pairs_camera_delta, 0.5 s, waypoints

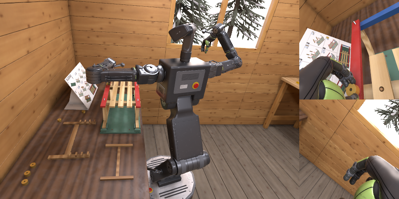R 467 -415 1549, -7 87 48, -19 -49 85, 34, tips 15 22 125, 24 71 126, 6 72 126, -10 40 66, -22 39 60. L -332 -136 1460, -9 87 48, 49 46 -74, 18, tips 16 -31 124, 24 -63 125, 7 -65 126, -10 -42 57, -22 -41 51. Base. Camera 831, 7 -87 -48

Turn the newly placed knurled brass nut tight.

R: position x=+0 y=+0 z=+0 grip=+1 thumb thumb_x=+0 thumb_y=+0 thumb_z=+0 index index_x=+0 index_y=+0 index_z=+0 middle middle_x=+0 middle_y=+0 middle_z=+0 ring ring_x=+0 ring_y=+0 ring_z=+0 little little_x=+0 little_y=+0 little_z=-1 | L: position x=-2 y=+2 z=-2 rotation rx=-3.7 ry=+39.4 rz=+21.6 grip=-15 thumb thumb_x=-1 thumb_y=-12 thumb_z=-3 index index_x=-1 index_y=+4 index_z=-1 middle middle_x=+0 middle_y=+7 middle_z=-3 ring ring_x=-1 ring_y=-1 ring_z=-1 little little_x=+0 little_y=+0 little_z=+1 | base forward=+0 left=+0 turn_left=+0.0
